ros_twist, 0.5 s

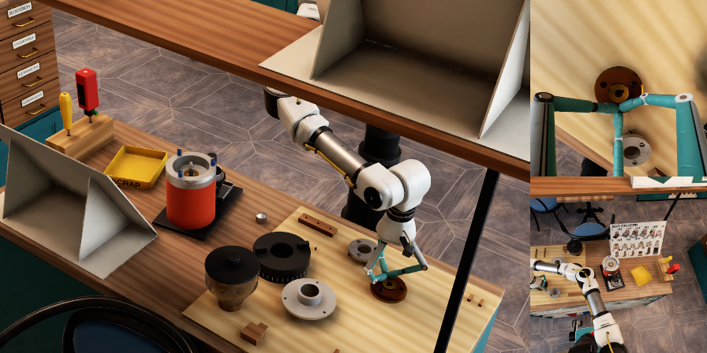R 457 241 843, 0 0 -100, 22 -98 0, 3, tips 0 -6 166, 8 4 167, -7 4 167. Base. Camera 1653 625 1991, -70 -42 -58, -55 83 6

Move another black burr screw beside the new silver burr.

twist: {linear: {x: -0.023, y: -0.038, z: 0.067}, angular: {x: 0.00, y: 0.00, z: 0.12}}
gripper: {position: 0.000}
thumb: {thumb_x: 0.000, thumb_y: 0.005, thumb_z: -0.003}
index: {index_x: -0.006, index_y: -0.002, index_z: -0.004}
middle: {middle_x: 0.006, middle_y: -0.005, middle_z: -0.004}
cmd_vel: {linear: {x: 0.000, y: 0.000}, angular: {z: 0.000}}
